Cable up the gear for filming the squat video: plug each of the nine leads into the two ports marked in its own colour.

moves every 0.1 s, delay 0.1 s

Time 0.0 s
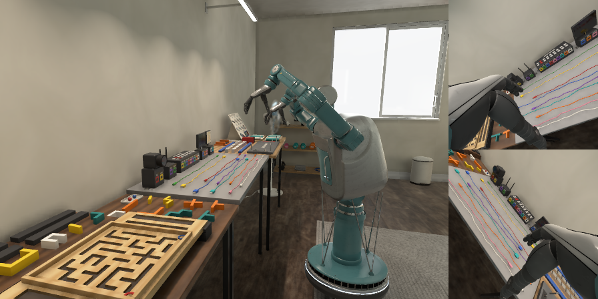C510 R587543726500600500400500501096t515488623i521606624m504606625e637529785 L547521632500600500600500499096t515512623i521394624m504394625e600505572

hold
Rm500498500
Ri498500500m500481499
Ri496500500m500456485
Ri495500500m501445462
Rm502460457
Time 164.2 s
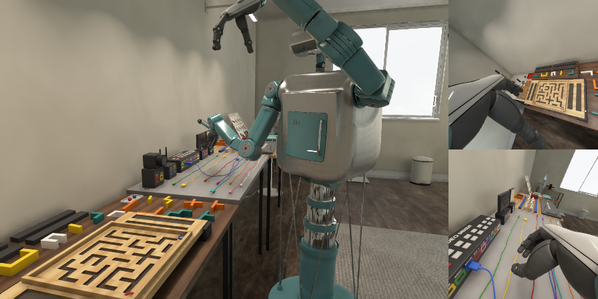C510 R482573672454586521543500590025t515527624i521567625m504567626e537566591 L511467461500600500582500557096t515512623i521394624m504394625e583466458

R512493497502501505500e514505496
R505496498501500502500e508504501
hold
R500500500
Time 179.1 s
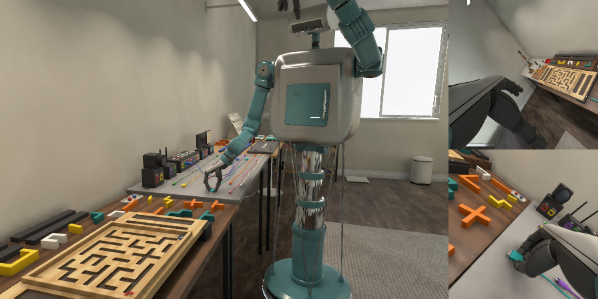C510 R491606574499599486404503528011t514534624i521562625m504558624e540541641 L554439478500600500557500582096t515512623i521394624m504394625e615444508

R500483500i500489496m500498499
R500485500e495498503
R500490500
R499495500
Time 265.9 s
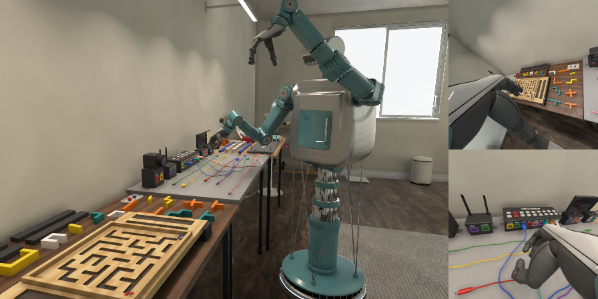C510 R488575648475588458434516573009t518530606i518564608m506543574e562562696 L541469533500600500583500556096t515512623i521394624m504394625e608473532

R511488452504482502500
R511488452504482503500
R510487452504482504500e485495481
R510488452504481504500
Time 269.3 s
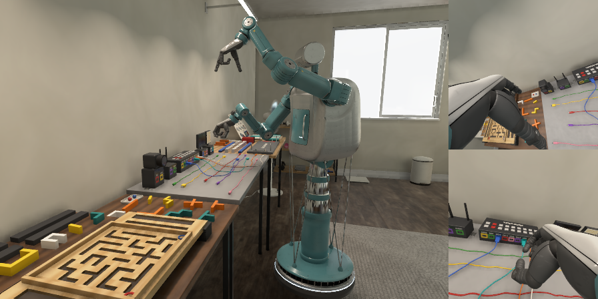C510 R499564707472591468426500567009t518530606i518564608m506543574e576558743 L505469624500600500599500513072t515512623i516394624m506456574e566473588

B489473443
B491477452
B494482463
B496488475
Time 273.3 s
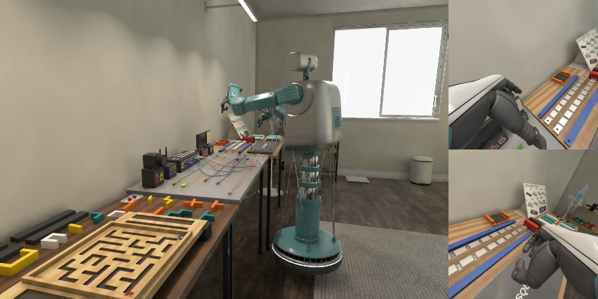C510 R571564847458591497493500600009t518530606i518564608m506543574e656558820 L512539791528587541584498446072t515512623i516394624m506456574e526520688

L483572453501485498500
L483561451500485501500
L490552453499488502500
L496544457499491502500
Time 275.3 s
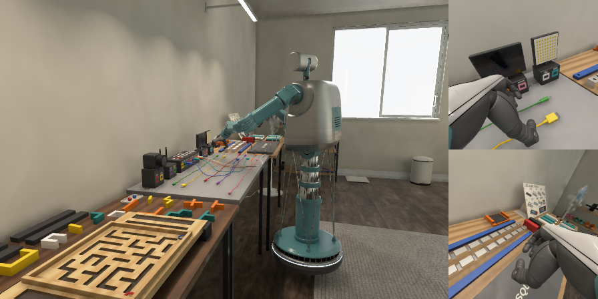C510 R571564847458591497493500600009t518530606i518564608m506543574e656558821 L493594761514587546596499471029t516485609i516425608m506456574e536539664

L483519505t501490498i501505500
L488513503t500495499i501505500
L493508502
L497504501
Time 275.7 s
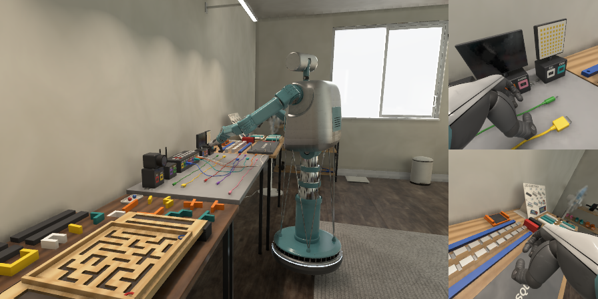C510 R571564847458591497493500600009t518530606i518564608m506543574e656558821 L488600763514587547596500471017t517477606i517432608m506456574e536541669

hold
Lt501498500
hold
Lt501497500
Lt500500499i500502499
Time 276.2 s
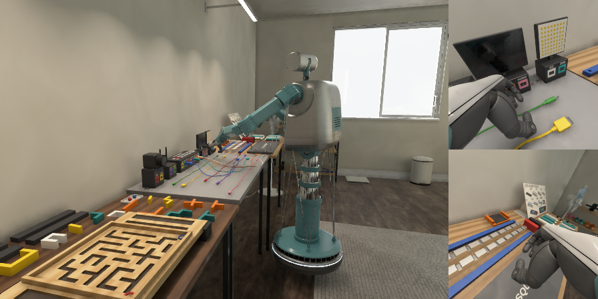C510 R571564847458591497493500600009t518530606i518564608m506543574e656558821 L488601763514587547596500472014t518474606i518433608m506456574e536541670

Lt500497499i501506498m500500497
Lt499500500i500501500m500501500
Lt500499501i500498501m500500501
Li499497501
hold
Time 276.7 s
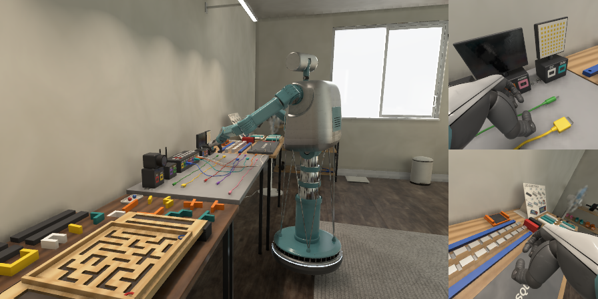C510 R571564847458591497493500600009t518530606i518564608m506543574e656558821 L488601763514587547596500472013t517473607i518434608m506456574e536541670

L499502503501500500500
L499504507502500500500
L500508513504500499500
L501511519506500498500
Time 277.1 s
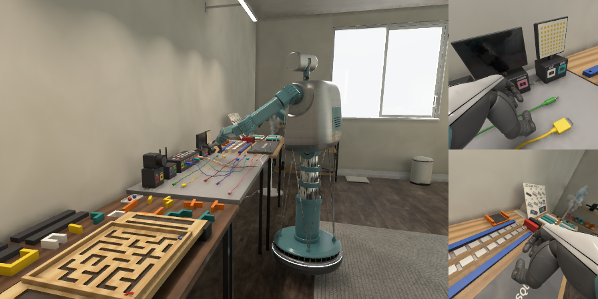C510 R571564847458591497493500600009t518530606i518564608m506543574e656558821 L488602765514586548596500472013t517473607i517433608m506456574e537542672

L501513522507500498500
L500513523507499498500
L500513521506499499500
L500513517505500499500
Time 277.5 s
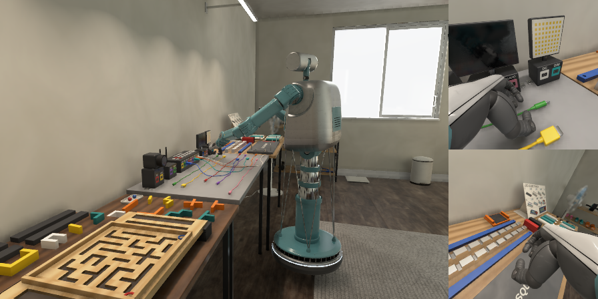C510 R571564847458591497493500600009t518530606i518564608m506543574e656558821 L488607774517581557596500472013t517473607i517433608m506456574e539546682

L501512512504500499500
L500509507
L500506503
L500503502
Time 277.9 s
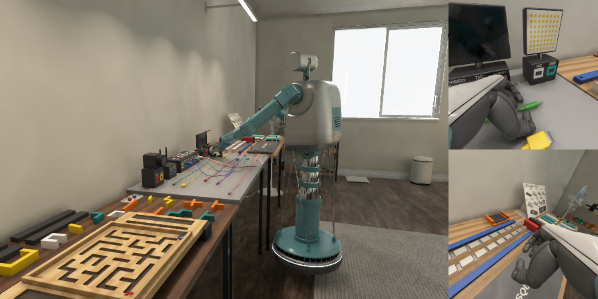C510 R571564847458591497493500600009t518530606i518564608m506543574e656558821 L488611779518578560596500472013t518473607i517433608m506456574e540547687

hold
L500503500
Lt499501500
L501503500
Li500499501
hold
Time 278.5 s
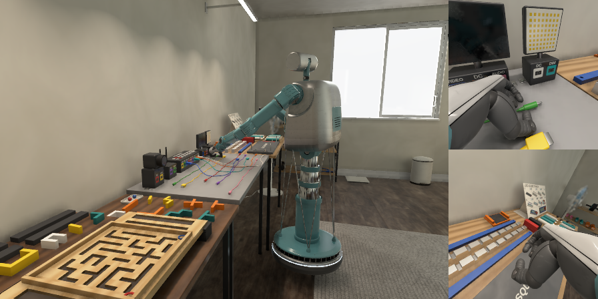C510 R571564847458591497493500600009t518530606i518564608m506543574e656558821 L488611779517578560596500472013t518473606i518434607m506456574e540547688

Lt499498501i500502501
Lt500496500i500504500
Lt500495500i500505500
Li501505500
Li501505500
Lt499498500i500505500
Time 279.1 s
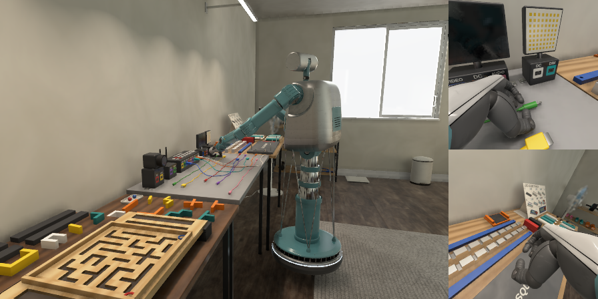C510 R571564847458591497493500600009t518530606i518564608m506543574e656558821 L488611779517578560596500472006t518469606i518439608m506456574e541547688

Lt499498500i500505500
Lt499497500i500504500
Lt499499500i500504500
Lt500497498i501503498
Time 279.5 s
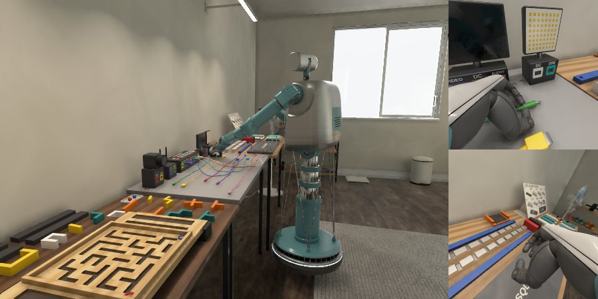C510 R571564847458591497493500600009t518530606i518564608m506543574e656558821 L488611779517578561596500472002t518467606i518443608m506456574e541547688

Lt501488494i502511493m500500497
Lt502480489i504517488
Lt502479488i504519487m500500497
L500501499m500500497
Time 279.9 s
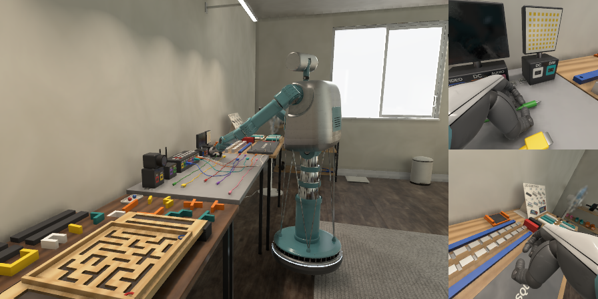C510 R571564847458591497493500600009t518530606i518564608m506543574e656558821 L488612779517578560596500472000t518465606i519444607m506456571e541547688

L500499499m500500497
L500495499m500500497
L500489500t503481488i504518487m500500497
L500485500t502485491i503515490m500500497
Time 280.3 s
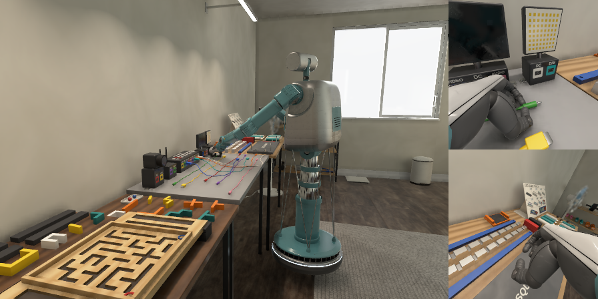C510 R571564847458591497493500600009t518530606i518564608m506543574e656558821 L488610779517578560596500472000t518465606i519444608m506456568e540547686

L501484500t501489494i502511493m500500497
L500487500t501491495i502510494m500500497
L500491499m500500497
L500495500m500499498
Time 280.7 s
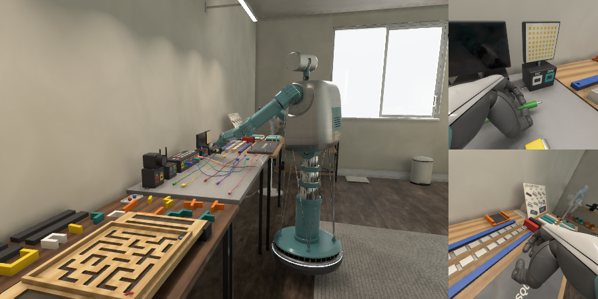C510 R571564847458591497493500600009t518530606i518564608m506543574e656558821 L488604779517578560596500472000t517465606i519444608m506456564e539546684

hold
hold
hold
L500497497501499499500
L500494493503497498500
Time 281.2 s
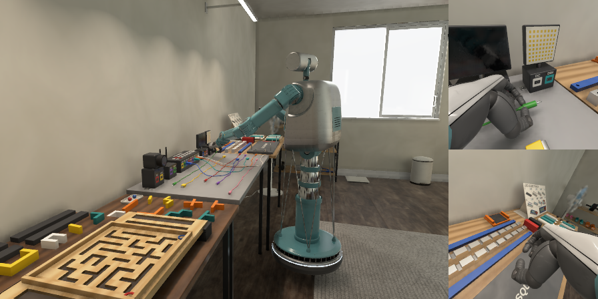C510 R571564847458591497493500600009t518530606i518564608m506543574e656558821 L488603779517578561596500473001t517465606i519444608m506455563e539546683

L499489486504493497500e502503480
L498484481506490497500e505505474
L497480475508487496500
L496478472509484496500
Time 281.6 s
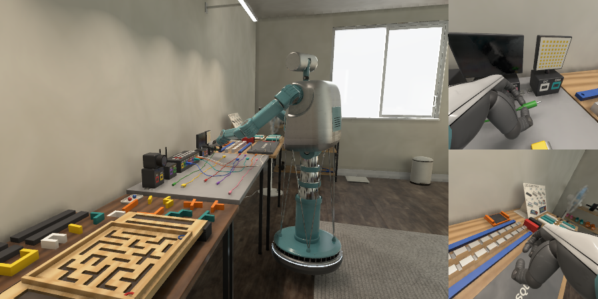C510 R571564847458591497493500600009t518530606i518564608m506543574e656558821 L487596771512571569599497486001t517465606i519444608m506455563e541548672

L495479470509483496500t501490495
L494482470508483496500t502487493i503512492
L493486470507483497500t502485492i503514491
L493488470507482497500t503483490i504516489
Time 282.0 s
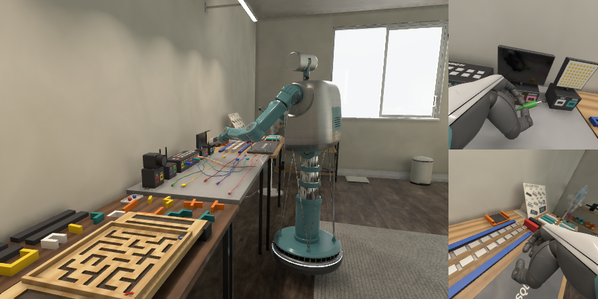C510 R571564847458591497493500600009t518530606i518564608m506543574e656558821 L484588759497562578599492511000t517465606i519444608m506455563e548552662

L492489469507482498500t503482489i504518488e516509485
L492489470507482498500t503480487i505519486e515508487
L492490470506481498500e515508490
L492493469505481498500
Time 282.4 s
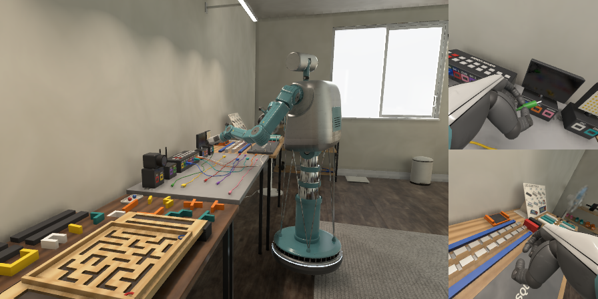C510 R571564847458591497493500600009t518530606i518564608m506543574e656558821 L479582744474554580591485539000t517465606i519444608m506455563e555556656

L492496467503482497500
L493499466502482496500
L492501466501482495500t502481489i504518487
L492503465500482495500t503481488
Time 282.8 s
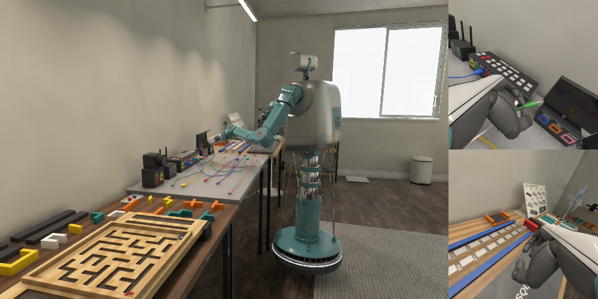C510 R571564847458591497493500600009t518530606i518564608m506543574e656558821 L476582731459554574578479559000t517465606i519444608m506455563e560559653

L492503465500483495500e504501496
L492503465501483495500t502485491i503515489m500499499e503500496
L492503464501482495500t501489494i502511493m500499498e502500498
L492504464501482494500t501491495i502510494m500500499
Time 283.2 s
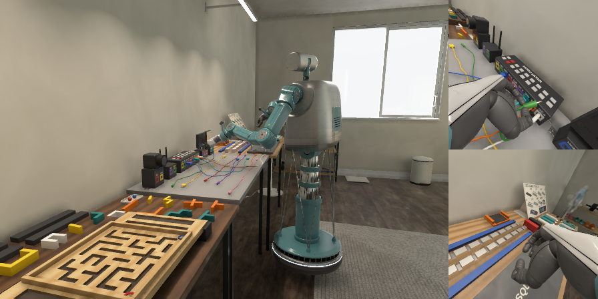C510 R571564847458591497493500600009t518530606i518564608m506543574e656558821 L472583715446557562559473576001t517465606i520444608m506454562e562559652

L491506463501484493500
L491508462501486492500m500500501
L491512459500489490500
L490515458500492488500e494490488
